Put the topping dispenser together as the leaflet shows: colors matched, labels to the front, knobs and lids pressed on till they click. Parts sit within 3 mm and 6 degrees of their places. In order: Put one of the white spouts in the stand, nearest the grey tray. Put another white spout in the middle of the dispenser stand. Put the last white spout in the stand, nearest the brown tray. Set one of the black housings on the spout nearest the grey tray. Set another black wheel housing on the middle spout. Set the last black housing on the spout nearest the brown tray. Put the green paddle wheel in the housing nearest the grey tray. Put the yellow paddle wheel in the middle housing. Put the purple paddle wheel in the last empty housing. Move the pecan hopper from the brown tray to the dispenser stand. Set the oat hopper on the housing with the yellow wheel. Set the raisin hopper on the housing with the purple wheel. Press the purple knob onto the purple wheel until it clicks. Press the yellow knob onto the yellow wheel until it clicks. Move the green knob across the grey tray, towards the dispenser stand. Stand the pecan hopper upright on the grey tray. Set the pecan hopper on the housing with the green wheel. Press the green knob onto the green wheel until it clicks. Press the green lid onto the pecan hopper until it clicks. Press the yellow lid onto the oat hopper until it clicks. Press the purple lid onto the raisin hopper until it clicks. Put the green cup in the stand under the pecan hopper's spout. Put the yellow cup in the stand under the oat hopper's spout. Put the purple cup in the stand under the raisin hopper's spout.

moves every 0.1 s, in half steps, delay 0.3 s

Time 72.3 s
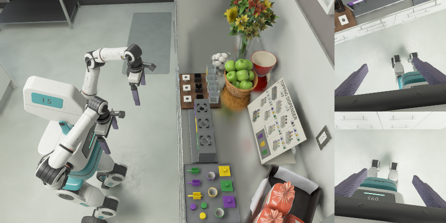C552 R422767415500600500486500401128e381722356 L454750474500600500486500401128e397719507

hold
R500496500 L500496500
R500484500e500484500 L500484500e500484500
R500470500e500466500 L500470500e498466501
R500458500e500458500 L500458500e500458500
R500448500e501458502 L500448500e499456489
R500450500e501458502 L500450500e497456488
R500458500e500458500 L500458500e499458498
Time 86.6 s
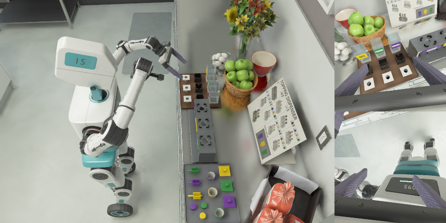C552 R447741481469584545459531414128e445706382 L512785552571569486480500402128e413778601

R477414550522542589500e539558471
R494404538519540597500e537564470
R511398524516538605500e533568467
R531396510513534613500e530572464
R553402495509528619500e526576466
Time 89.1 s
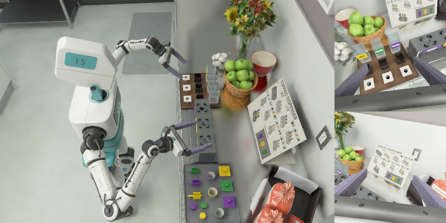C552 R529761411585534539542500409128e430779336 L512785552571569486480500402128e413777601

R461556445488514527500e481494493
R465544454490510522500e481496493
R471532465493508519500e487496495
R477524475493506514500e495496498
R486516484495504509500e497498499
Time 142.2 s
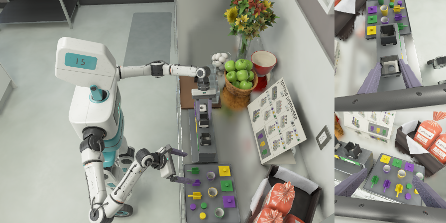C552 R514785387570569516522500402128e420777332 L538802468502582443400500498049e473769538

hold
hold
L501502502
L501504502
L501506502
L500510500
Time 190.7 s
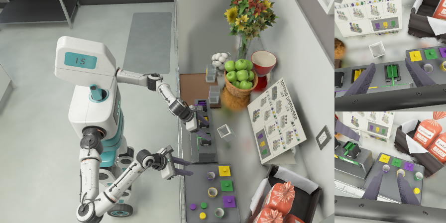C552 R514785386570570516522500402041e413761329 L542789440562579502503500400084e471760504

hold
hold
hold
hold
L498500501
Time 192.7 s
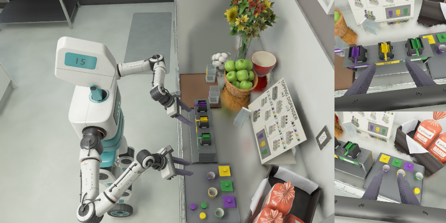C552 R514785386570570516522500403041e413762329 L519791471562578501503499400084e472756543

L516514610501498502500
L518514609
L518516606e445510581
L521518607e442514575
L525520605e443524562
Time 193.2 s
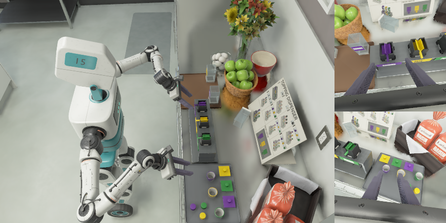C552 R514785386570570516522500403041e413762329 L523795501561579501503499400084e461762570

L527522605
L529524606
L531526605
L532528602
L532528602
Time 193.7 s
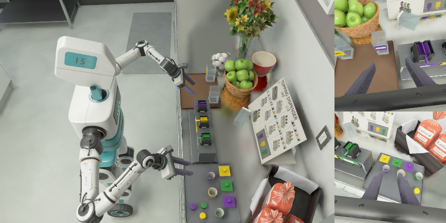C552 R514785386570570516522500402041e413762329 L529801530561579502503500400084e444767587

L532528602
L531528600
L532530598
L533528595e488498508
Re500504500 L531526589502498499500
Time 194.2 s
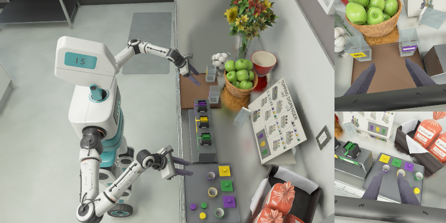C552 R514785386570570516522500402041e413762329 L538809558561579501503499400084e433770594

L526520579
L521520563
L516516543
L511508524
hold
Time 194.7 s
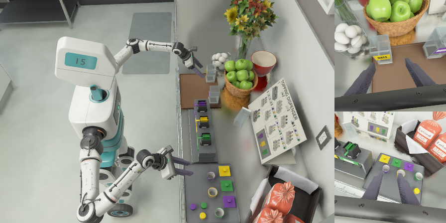C552 R514785386570570516522500402041e413762329 L546816581561579502504500400084e431770595

L501500502
hold
hold
L513508500500502500500
L531518501
L555532501500502500500
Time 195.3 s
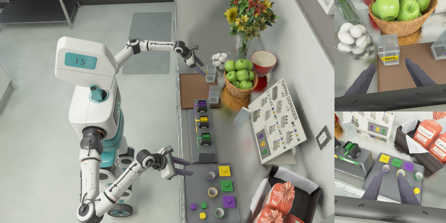C552 R514785386570570516522500402041e413762329 L547817585561579503504500400084e432770595

L569540501500504500500
L560534501
L540520501
L520508500
hold
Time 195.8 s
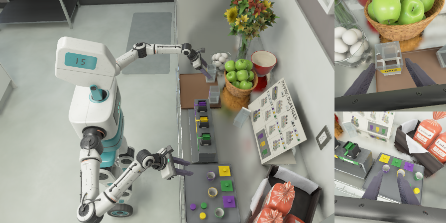C552 R515785386570570516522500402041e413762329 L561825585561579500501500400084e445774586

hold
L501500502500500500471
hold
hold
hold
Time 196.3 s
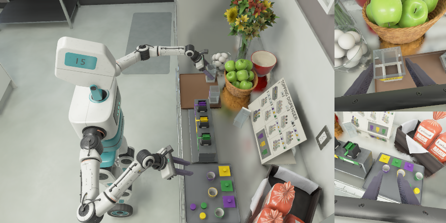C552 R514785386570570516522500402041e413762329 L564826585561579501501500400084e447775584

hold
hold
hold
L500500500499500498496
hold
L500500500500500500500
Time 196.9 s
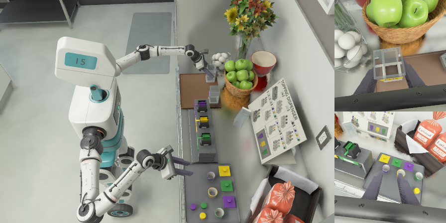C552 R514785386570570516522500402041e413762329 L564826585561579501501500400059e447775584

hold
L500498500
L499484498
L498466492
L494448472
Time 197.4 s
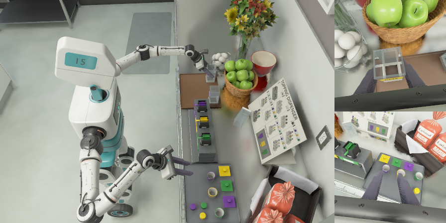C552 R514785386570570516522500402041e413762329 L564826585561579501501500400058e447775584

L490434450
L485426434
L483424426
L483426422
L483428415500500500500
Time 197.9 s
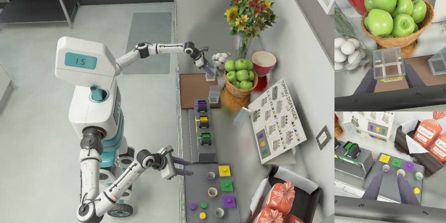C552 R514785386570570516522500402041e413762329 L561811575562579501501500400058e446770586

Re498500501 L481434412e517468485
L481440407
L482448405
L482454400
L481462398
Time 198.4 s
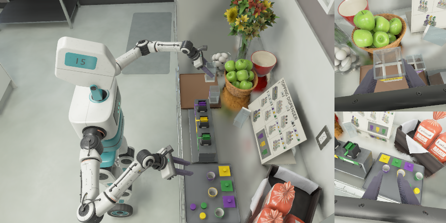C552 R514785386570570516522500402041e413762329 L556792552562579501502500400058e450762582

L481468397e533476458
L482474394e534476454
L481478392e536480446
L481486392e535482442
L481490392e533484438
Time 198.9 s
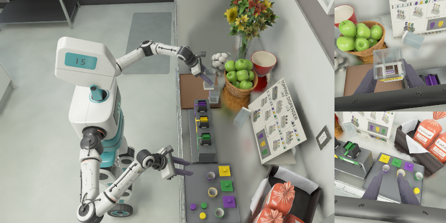C552 R514785386570570516522500402041e413762329 L551782523562579501502500400058e459756571

L481496392e532486432
L480502390498500501500e529488429
L481510392e528492423
L482512394e524496423
L484516404e517496428
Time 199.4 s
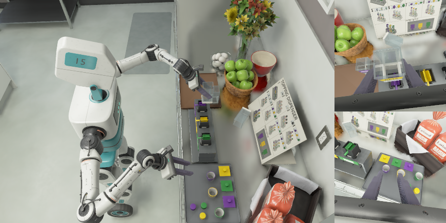C552 R514785386570570516522500402041e413762329 L546780493561579501502500400058e468752553

L485518421
L492514449
L494512474
hold
L499502498
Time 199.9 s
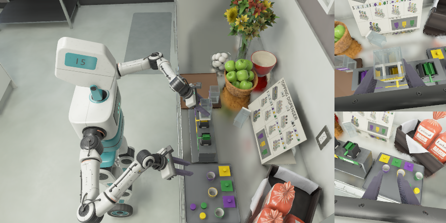C552 R514785386570570516522500402041e413762329 L542785470561579501502500400058e473752536

hold
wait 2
L498502501
L498504501501500502500
L498508501
L499510498
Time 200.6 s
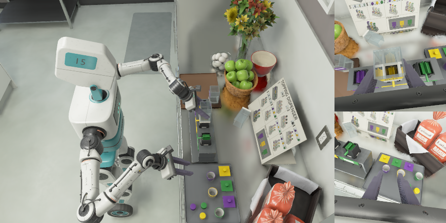C552 R514785386570570516522500402041e413762329 L541786469561579501502500400058e473753536

L500512500
L500510500
hold
hold
hold
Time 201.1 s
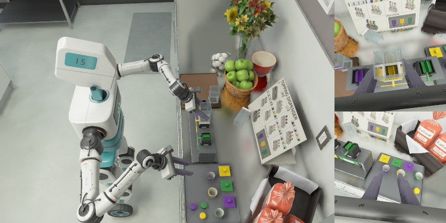C552 R514785386570570516522500402041e413762329 L541788469561579501502500400058e473754536

L500502500500500500526
hold
hold
hold
hold
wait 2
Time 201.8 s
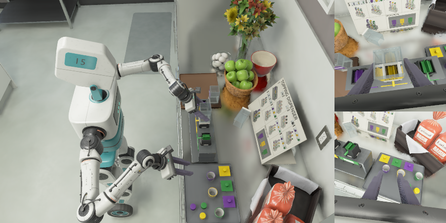C552 R514785386570570516522500402041e413762329 L541789469561579501502500400084e473754536

hold
L485496500
L467494500
L448494498
L436498499
L435500504
L446502512e496494520
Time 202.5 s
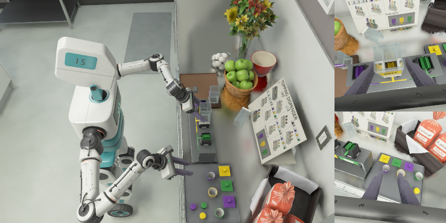C552 R514785386570570516522500402041e413762329 L535788469561579501502500400084e473754538

L461504536
L476504557
L488508578
L498510591
L507510600
